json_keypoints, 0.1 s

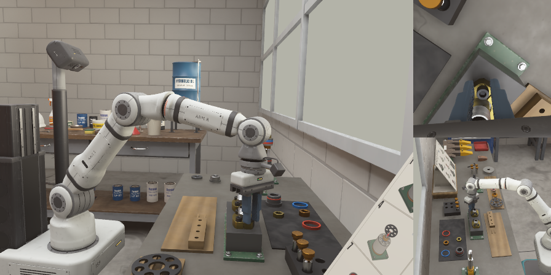R 666 -161 91, 0 0 -100, -69 -73 0, 21. Base. Camera 679 -957 397, -16 98 -13, 99 17 2
{"arm": {"points": [665.8, -160.8, 211.5, 679.9, -146.0, 91.5, 651.9, -175.6, 91.4]}, "base": [0.0, 0.0, 0.000]}

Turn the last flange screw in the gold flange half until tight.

{"arm": {"points": [666.0, -158.0, 212.4, 672.9, -138.8, 92.4, 659.3, -177.1, 92.4]}, "base": [-0.1, 0.0, 0.000]}
